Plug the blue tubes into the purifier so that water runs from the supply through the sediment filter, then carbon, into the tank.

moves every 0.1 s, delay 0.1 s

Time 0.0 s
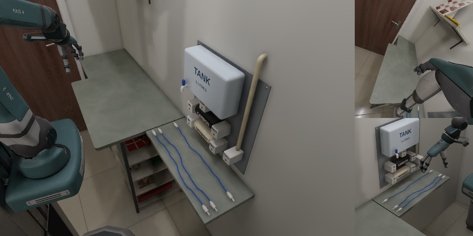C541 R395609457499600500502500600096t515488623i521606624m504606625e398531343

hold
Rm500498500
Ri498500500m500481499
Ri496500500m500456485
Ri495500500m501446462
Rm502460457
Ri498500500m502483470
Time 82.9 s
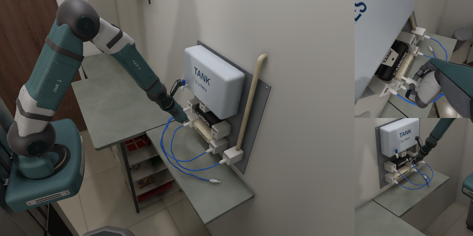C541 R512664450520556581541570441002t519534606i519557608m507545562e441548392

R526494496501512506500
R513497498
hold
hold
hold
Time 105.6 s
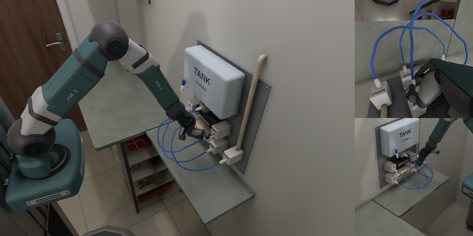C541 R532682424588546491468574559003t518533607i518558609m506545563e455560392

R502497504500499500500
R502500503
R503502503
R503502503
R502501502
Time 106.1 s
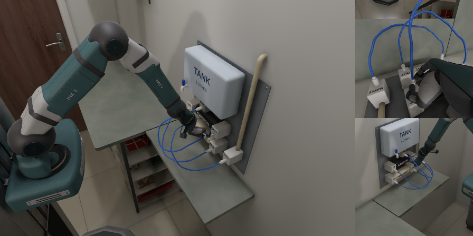C541 R534681426589546492467574559003t518533607i518558609m506545563e456560393

R502501501
R502500501
R502500501
hold
hold
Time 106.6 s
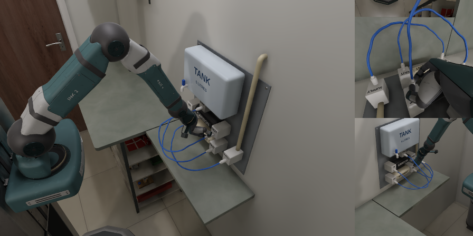C541 R535681427589546492467574559003t518533607i518557609m506545563e456561393

hold
hold
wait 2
R501499501t502522486i505479483m500501500
R502498502
R505499503
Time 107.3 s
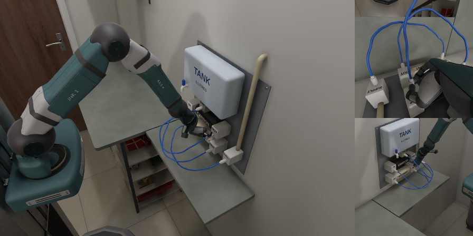C541 R535681427589546492467574559003t518533607i518557609m506545563e456561393

R508499505
R511499506
R512499506
R513499506
R513500505
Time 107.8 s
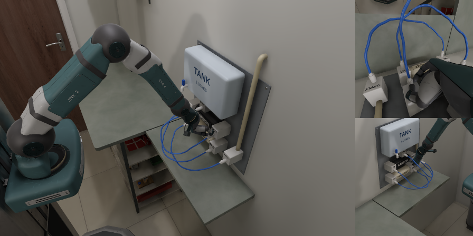C541 R537680429589546492467574559002t518534607i519556606m506545563e457562393

Rt503518489i503487494
hold
R503503498i503486493
Rt503517490i503485491
Ri503484491
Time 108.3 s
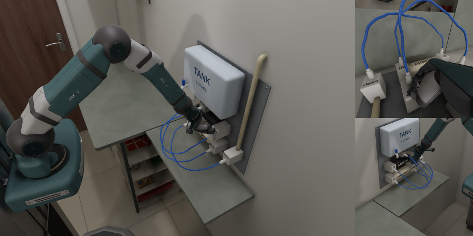C541 R539680430589546492467574559000t518541603i520550604m506545563e457563394

Rt503517489
Rt503518489i503484490
R502501499t503518488
Ri504484489
hold
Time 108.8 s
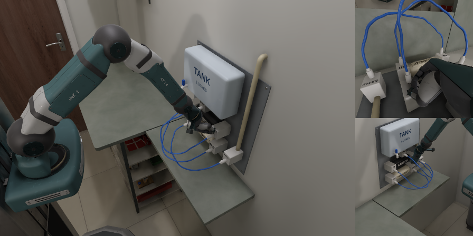C541 R539679430589546492467574559000t518541604i520550605m506545563e457562394

Rt503517487i504485488
R501502500t503516487
Rt503515488i504487490
R499501500t501506494i501496495m500500502
R497500500t500493500i500510502m500498507
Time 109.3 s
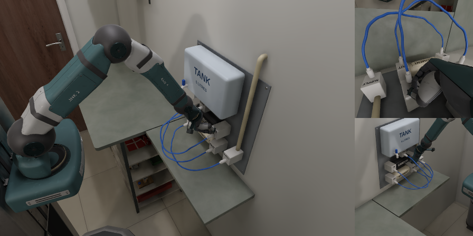C541 R540679430589546492467574559000t518541603i520550604m506545563e457562394

R494500499500501502500t499485504i498518504m500499507
R491499496500502503500t499485505i498517505m500498508
R489500494500504506500t500492502i498509502m500500506
R488501492500506507500i499502500
R488503491500507508500t500501499i499499500
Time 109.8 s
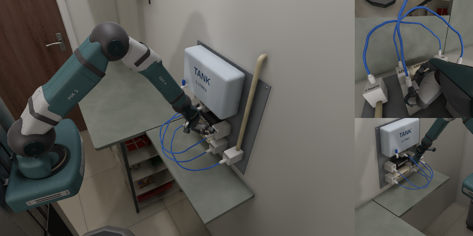C541 R535680428584552487465571561014t517527607i518567608m506543574e455560393

R489505490500507507500i499501500
R492507490500506505500t500506497i501494497m500500498
R495507491500504504500t500502500i500498500m500500499
R498504494t501508497i501492496m500500498
Rt500500501i499501501m500500501
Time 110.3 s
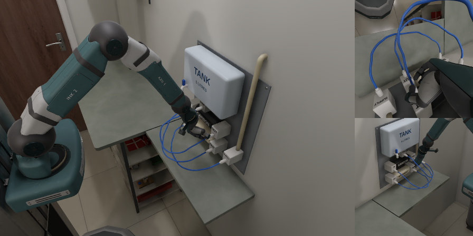C541 R531683423578559480464568564007t517531605i518563606m506544573e455560392

R500500499500500500500t501506498i501493497m500500499
Rt500497502i500502502m500500501
Rm500500501
R500500499t500501502i500499502
Rt500503501i500497501
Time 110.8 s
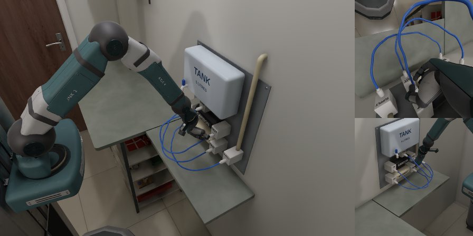C541 R531683423578559480464568564004t518533606i518561608m506544574e456560392

R500500499t500504500i500496500
Rt500503500i500496500
Ri501496500
Rt500502500i501496500
Rt500502500i501496500
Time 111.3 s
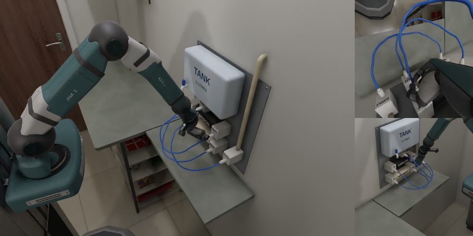C541 R531683423578559480465568564000t518537607i519556608m506544574e456560392

Rt500503500i500495500
R501499501i500495499
R503498502t500502499i500499499
R506498504t501510494i502491494m500500499
R510498505t502518488i504483488m500500497
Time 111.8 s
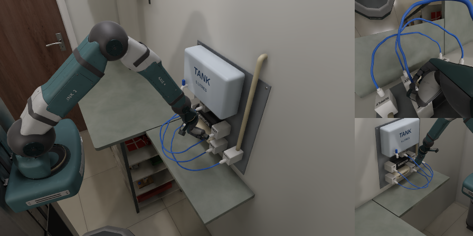C541 R531682423578559480464568564000t518538607i519554608m506544574e456560392

R512499506t503524483i505478483
R514499507m500500497
R516499508i505478485m500500497
R517498509t503522486m500500497
Rm500500497
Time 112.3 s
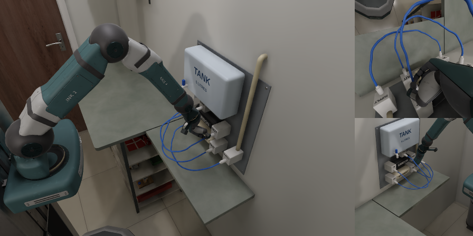C541 R533682424577560480464568564000t519539604i519554606m507544569e457562393

Rm500500497
Rm500500497
Rm500500497
Rm500500497
R512498506t502521487i504479487m500501498
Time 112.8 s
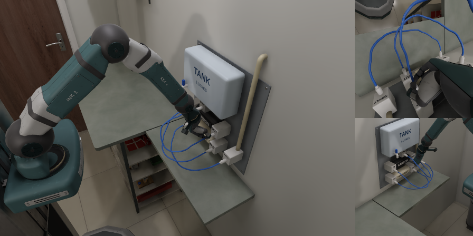C541 R533682424578560480464568564000t519539604i519554606m507544564e457562393

R508498504t502520488i504481488
R503498502t502519489i504481489m500501499
R499499499t501517491i503483491
R496499498
R498499498
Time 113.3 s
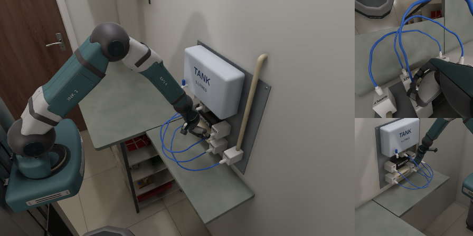C541 R532682424578559480465568564000t518538606i519554608m507545562e456560392

Rt502517489i504483489
Ri504483488
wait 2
R500500500i504484489
R501500501t501508494i502493494m500499504
Rt499495499i499507499m500499508
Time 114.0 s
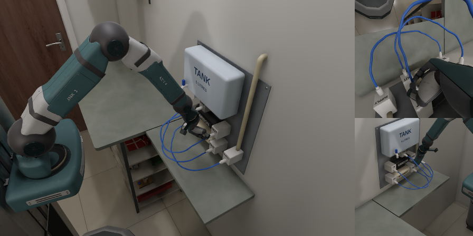C541 R532682424578559480464568564000t518538606i519554608m507545563e456560392

Rt499487501i498515500m500499509
Rt499485502i497516501
R499498500i498510501m499500505
R494493501500500501500t500497499i500503500
R488485501500501502500t499495499i499505500
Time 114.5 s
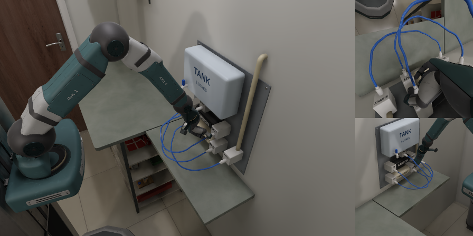C541 R532682424578559480464568564018t517524607i517570608m506544574e455559392

R482474496500503503500t498493500i499507500
R478465491500505504500
R476458487500506506500
R476454484500508507500t500499500
R476452482500510508500
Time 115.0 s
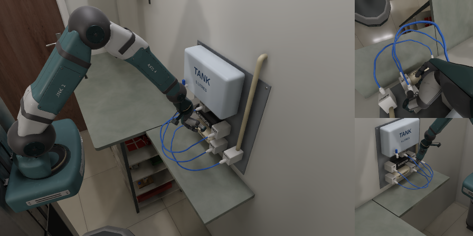C541 R521665420572565475464565567028t516517607i516577608m506544575e441545385

R477452482500511509500
R478454483500511509500
R480458484499510508500
R484466487499507505500
R488475490500505503500
